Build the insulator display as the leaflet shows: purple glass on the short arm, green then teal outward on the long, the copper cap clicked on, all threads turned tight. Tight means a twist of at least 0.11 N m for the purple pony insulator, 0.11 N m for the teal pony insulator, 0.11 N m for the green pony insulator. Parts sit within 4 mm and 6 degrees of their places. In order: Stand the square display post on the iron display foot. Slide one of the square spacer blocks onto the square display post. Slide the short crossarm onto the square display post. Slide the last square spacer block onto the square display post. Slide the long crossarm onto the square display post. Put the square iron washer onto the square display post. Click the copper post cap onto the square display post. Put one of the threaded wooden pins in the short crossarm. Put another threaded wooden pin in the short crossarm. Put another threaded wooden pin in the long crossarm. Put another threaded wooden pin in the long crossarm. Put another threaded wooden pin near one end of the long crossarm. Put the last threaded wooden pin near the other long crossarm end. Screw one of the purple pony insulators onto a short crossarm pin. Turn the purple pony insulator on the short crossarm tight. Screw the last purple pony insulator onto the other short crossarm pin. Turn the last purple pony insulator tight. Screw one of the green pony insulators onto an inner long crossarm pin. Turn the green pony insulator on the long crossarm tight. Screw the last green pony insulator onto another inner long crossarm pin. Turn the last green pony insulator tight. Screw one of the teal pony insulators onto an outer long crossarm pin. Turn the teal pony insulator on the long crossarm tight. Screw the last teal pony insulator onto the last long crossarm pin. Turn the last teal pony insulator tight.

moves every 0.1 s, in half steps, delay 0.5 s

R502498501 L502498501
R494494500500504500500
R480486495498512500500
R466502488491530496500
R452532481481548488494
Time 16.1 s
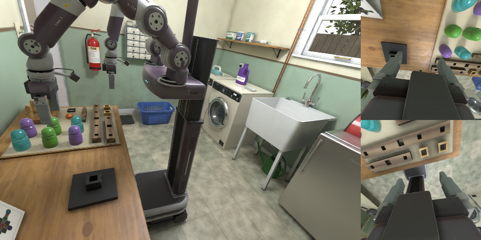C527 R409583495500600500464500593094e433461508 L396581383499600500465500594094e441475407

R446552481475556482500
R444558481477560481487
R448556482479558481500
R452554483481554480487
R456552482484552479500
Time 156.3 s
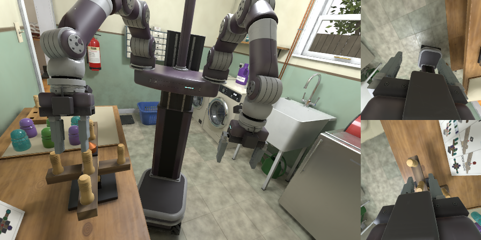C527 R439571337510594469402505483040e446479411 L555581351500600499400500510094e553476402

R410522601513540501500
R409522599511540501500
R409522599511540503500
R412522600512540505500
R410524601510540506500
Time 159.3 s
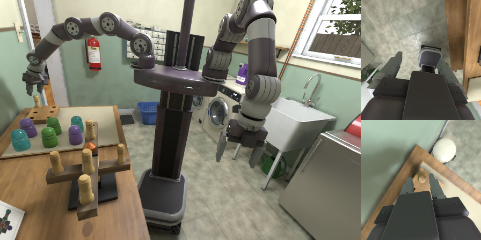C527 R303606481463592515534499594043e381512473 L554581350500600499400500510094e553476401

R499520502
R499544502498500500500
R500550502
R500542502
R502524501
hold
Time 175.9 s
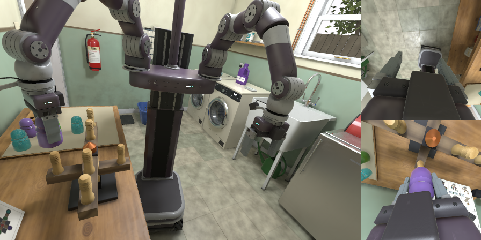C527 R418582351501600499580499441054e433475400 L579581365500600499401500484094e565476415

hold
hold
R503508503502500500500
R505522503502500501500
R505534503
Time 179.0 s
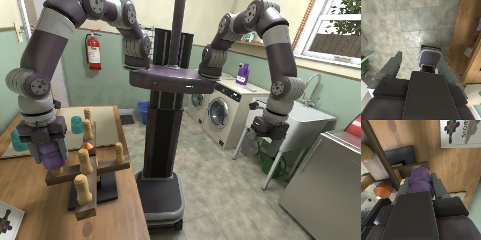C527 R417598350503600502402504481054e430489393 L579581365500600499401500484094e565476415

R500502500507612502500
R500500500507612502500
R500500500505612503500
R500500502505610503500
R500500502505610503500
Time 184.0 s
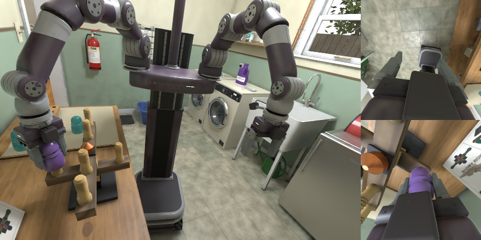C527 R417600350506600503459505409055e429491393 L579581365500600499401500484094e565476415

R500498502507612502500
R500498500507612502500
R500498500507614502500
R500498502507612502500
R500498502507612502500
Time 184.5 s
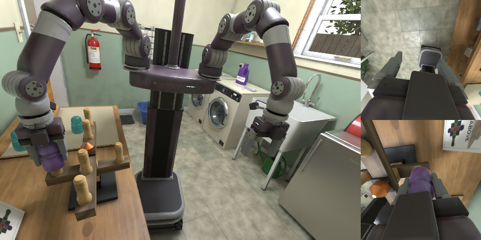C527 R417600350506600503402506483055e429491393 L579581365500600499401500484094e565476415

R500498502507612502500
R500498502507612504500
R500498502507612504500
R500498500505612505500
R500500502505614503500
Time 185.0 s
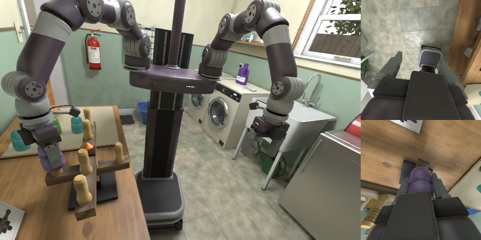C527 R417600350506600503440501580055e429491392 L579581365500600499401500484094e565476415

R500500502507612502500
R499498502507614502500
R500498502507614504500
R500498502507612504500
R500498502505606503500
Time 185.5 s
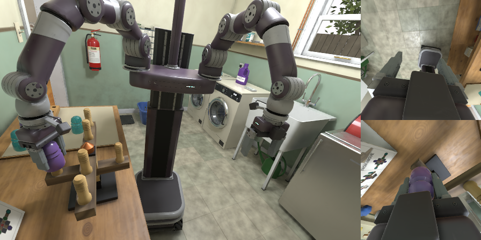C527 R417600350506600503534495594055e429491392 L579581365500600499401500484094e565476415

R500498502505584503500
R500498502504556501513
R500498502500526502500
hold
R502498501500500500500
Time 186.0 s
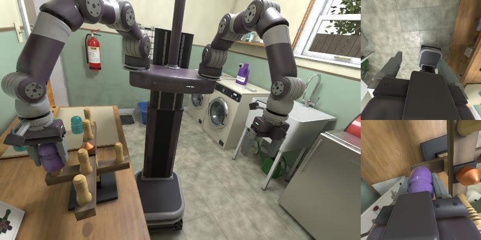C527 R417601350506600503600494506055e429491392 L579581365500600499401500484094e565476415

hold
hold
hold
R499498504498468499500
R499498504495434497500
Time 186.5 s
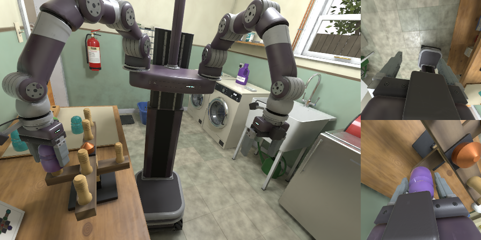C527 R417601350506600503599495488068e429491392 L579581365500600499401500484094e565476415

R501496504493410498500
R501496504493396498500
R501498504493388498500
R501500504493388496500
R501498504493386496500
R500498502491386498500
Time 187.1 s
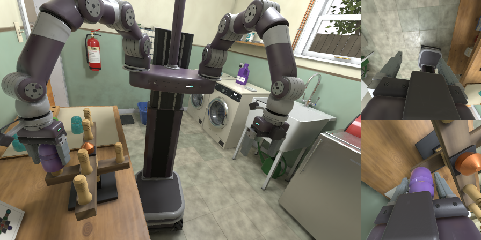C527 R417601350506600503597493522068e429491392 L579581365500600499401500484094e565476415

R500498502491388498500
R501498504493388496500
R500496502493388496500
R500498502493388498500
R500498502491388498500
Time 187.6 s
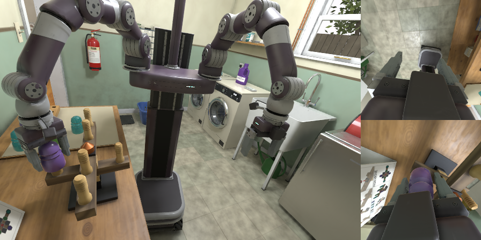C527 R417601350506600503515496599068e429491392 L579581365500600499401500484094e565476415

R500498502491388498500
R500498502493386498500
R502496501493386498497
R500498502491388496500
R500498502491388496500
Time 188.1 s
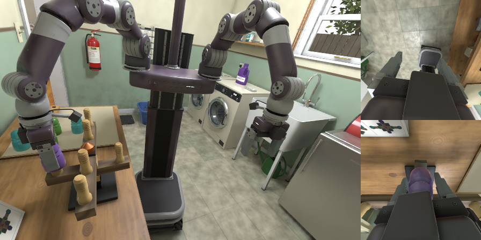C527 R417601351506600503419503559068e429491393 L579581365500600499401500484094e565476415

R500498502493388498500
R501498504494392500500
R501498504494416500500
R500498502496446499460
R500498502498474499460
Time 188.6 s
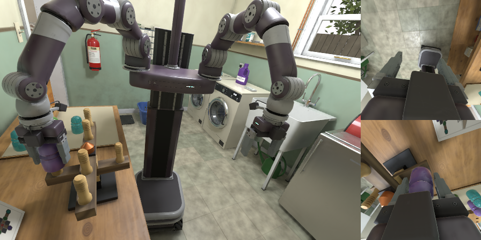C527 R417601350507600502411507454065e429491393 L579581365500600499401500484094e565476415

R501498504500492500460
R500498502500500500490
R500498502500506500490
R500498502502532501490
R500498502504562501500
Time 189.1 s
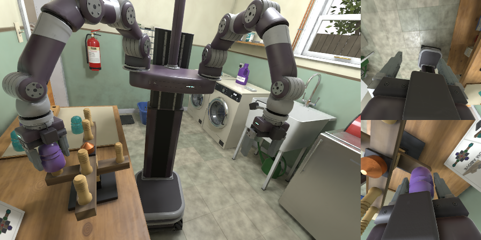C527 R417601350506600503459505409056e429492393 L579581365500600499401500484094e565476415

R502498501505588503500
R502498501507604502500
R500498502507612502500
R500500502507612502500
R500498502507612502500
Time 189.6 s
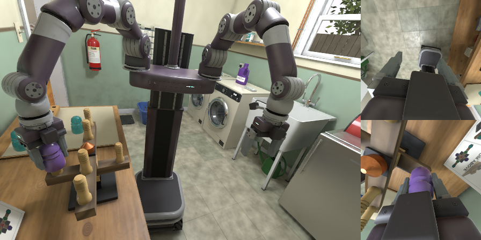C527 R417601350506600503438506422056e429492393 L579581365500600499401500484094e565476415

R500498502507612502500
R500498502509614502500
R500498502509614502500
R500500502507612502500
R500500502507612504500
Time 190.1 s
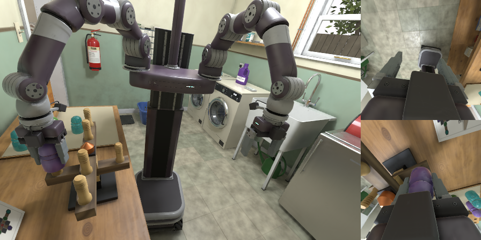C527 R417601350506600503400506505056e429491393 L579581365500600499401500484094e565476415

R502498501507614504500
R502498501507614502500
R500498502507612502500
R500500502507612502500
R500498502507612502500
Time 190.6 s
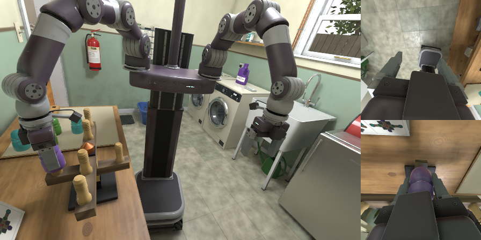C527 R417601350506600503459500591056e429492392 L579581365500600499401500484094e565476415

R502498501507612502500
R502498501507612502500
R502498501507608502500
R502498501506584500500
R502498501504554501513
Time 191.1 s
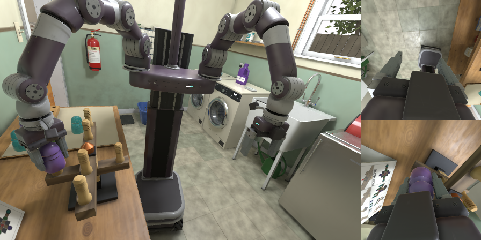C527 R417602350506600503570494571056e429492392 L579581365500600499401500484094e565476415

R501498504502526500500
R501498504500508500500
hold
hold
hold
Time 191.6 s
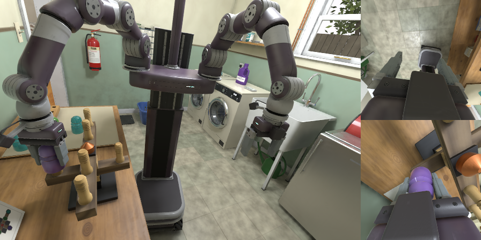C527 R417602350506600503600494496061e429492392 L579581365500600499401500484094e565476415

R500498502498468499500
R500498502495436497500
R501498504493414498500
R499498504491398498500
R499496504493392498500
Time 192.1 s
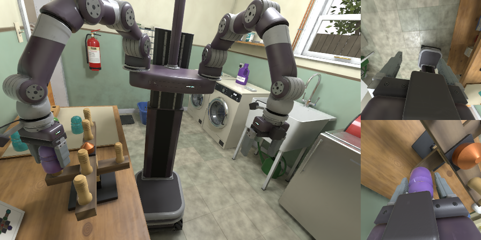C527 R417602350506600503599494488069e429492392 L579581365500600499401500484094e565476415

R500496502493392498500
R500498502491392496500
R500498502493392498500
R500498502493390498500
R500498502493390498500
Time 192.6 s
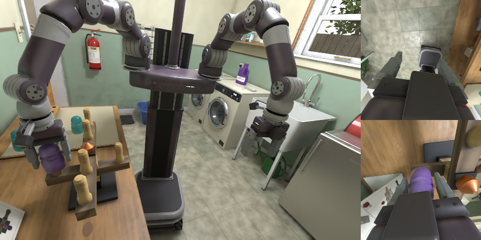C527 R417602350506600503575494566069e429492392 L579581365500600499401500484094e565476415

R501498504491392498500
R501498504491392496500
R500498502493392498500
R500498502493392498500
R500498502493392498500
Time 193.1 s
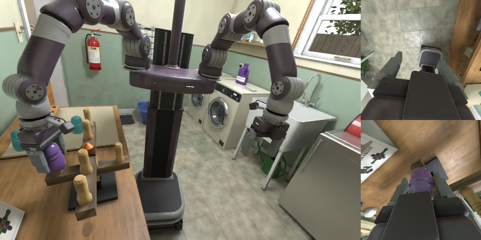C527 R417602350506600503468499595069e429492392 L579581365500600499401500484094e565476415

R500498502493392498500
R502498501491390498500
R500498502491392498500
R500498502493392498500
R500498502493390498497
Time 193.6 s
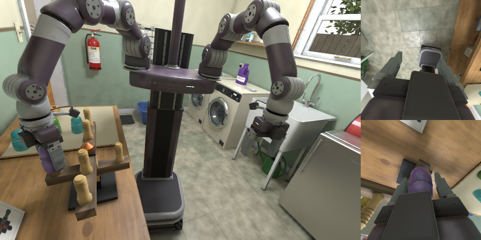C527 R417602350506600503402506520069e429492393 L579581365500600499401500484094e565476415

R500498502491392498500
R501496504491392498500
R500496502491392498500
R500498502493396498500
R500498502496422499500
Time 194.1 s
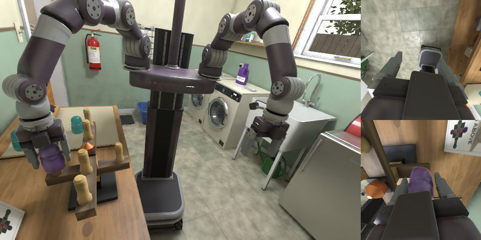C527 R417602350506600503428507431066e429493393 L579581365500600499401500484094e565476415

R500498502496448499460
R500498502498474499460
R501498504500492500490
R501498504500500500490
R500498502500502500490
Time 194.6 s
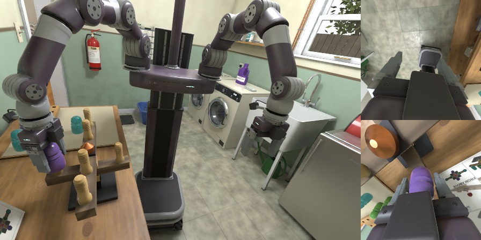C527 R417602350506600503519502402061e429493393 L579581365500600499401500484094e565476415

hold
hold
R502498501500528500500
R502498501502560501500
R501498504507584502500
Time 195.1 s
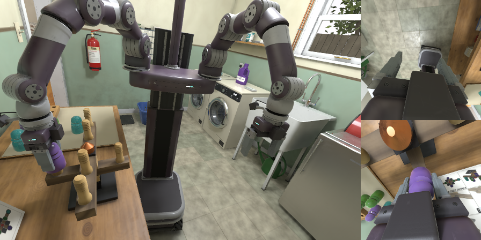C527 R417602350506600503526501404056e429493393 L579581365500600499401500484094e565476415

R500500502507598502500
R502500501507602502500
R502498501507604502500
R502498501507606502500
R500500502506606500500
R500500502506604500500
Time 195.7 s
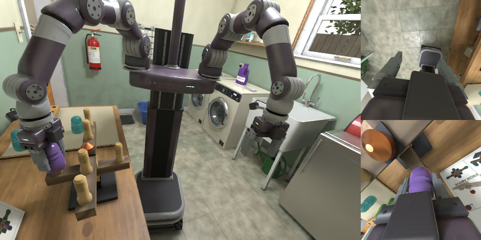C527 R417602350506600503476504403056e429492393 L579581365500600499401500484094e565476415

R502498501507604502500
R502498501507604502500
R502498501507604502500
R500498502507604502500
R500498502506604500500
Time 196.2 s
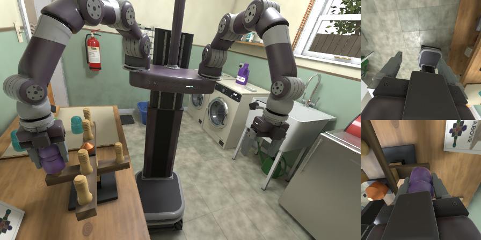C527 R417602350506600503405507470056e429493392 L579581365500600499401500484094e565476415

R500498500506604500500
R500498500507604502500
R502498501505604503500
R502498501505604503500
R500498500507604502500
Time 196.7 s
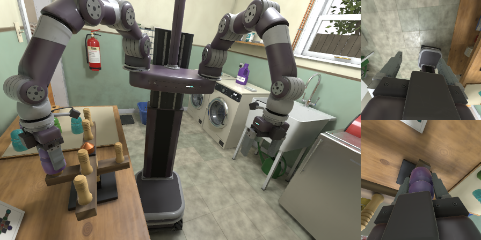C527 R417602350506600503424502565056e429493392 L579581365500600499401500484094e565476415

R500500500507600502500
R500498502505578503500
R500498502502554501500
R500498502500534500500
R500498502500524500500
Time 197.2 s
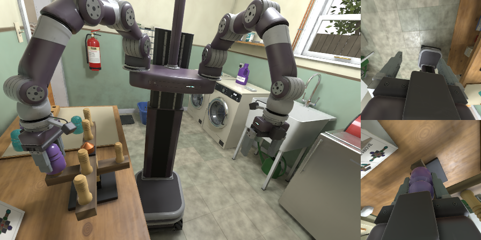C527 R417603350506600503515496599056e429493392 L579581365500600499401500484094e565476415

R500498502500522502500
R500498502500522502500
R502498501500522500500
R500498502502522500500
R500498502502522500500
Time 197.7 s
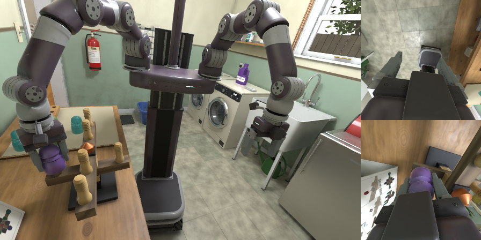C527 R417603350507600503567494574056e428493392 L579581365500600499401500484094e565476415

R500498502500522502500
R502498501500522502500
R502498501500524500500
R500498502500524500500
R500498502502522500500
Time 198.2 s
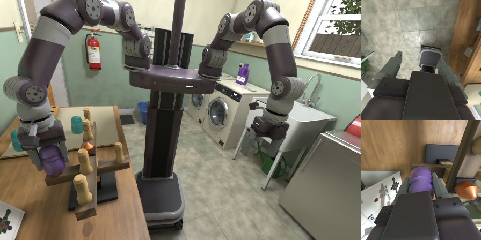C527 R417603350507600503583493556056e428493392 L579581365500600499401500484094e565476415

R500498502502516500500
R502498501500510500500
R502498501500508500500
R502498501500508500500
R500498502500510500500
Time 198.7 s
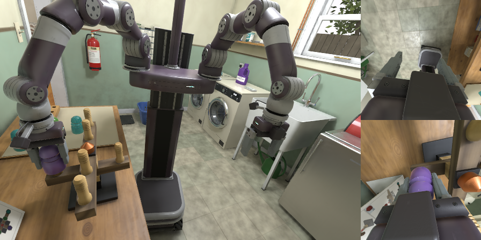C527 R417603350506600503593493537056e429493392 L579581365500600499401500484094e565476415

R500498502500508500500
R502498501500508500500
R500498502500498500500
hold
hold
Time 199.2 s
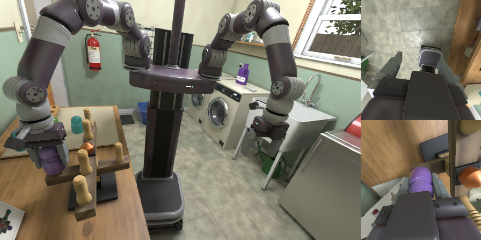C527 R417603350506600503595493530056e429493391 L579581365500600499401500484094e565476415

hold
hold
R501498504500494500500
R501498504500490500516
hold
